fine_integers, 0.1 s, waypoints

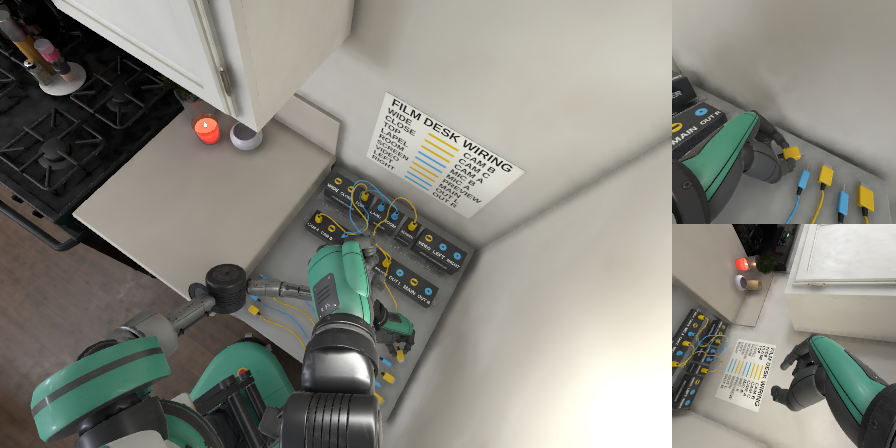R 473 119 597, 74 2 -67, -3 100 0, 16, tips 15 25 124, 15 68 125, 7 44 74, -10 40 66, -21 39 59. L 577 -66 37, -23 -62 -75, -94 33 1, 6, tips 15 -32 124, 15 -61 126, 7 -45 63, -10 -42 56, -22 -42 51. Base. Camera 351 68 1028, 25 26 -93, 85 -52 8
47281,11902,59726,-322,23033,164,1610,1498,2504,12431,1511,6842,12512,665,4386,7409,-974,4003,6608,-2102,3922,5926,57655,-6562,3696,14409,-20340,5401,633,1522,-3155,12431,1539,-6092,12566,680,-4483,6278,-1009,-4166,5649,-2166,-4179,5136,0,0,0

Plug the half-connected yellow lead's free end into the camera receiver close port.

47267,11903,59734,-190,23018,41,1653,1471,2468,12423,1492,6860,12492,659,4334,7350,-980,4002,6597,-2157,3934,5901,58237,-4725,6333,14405,-21572,5111,0,1625,-4709,11940,1775,-4442,12051,669,-4397,6363,-1009,-4366,5549,-2120,-4155,5153,-10,-67,-12
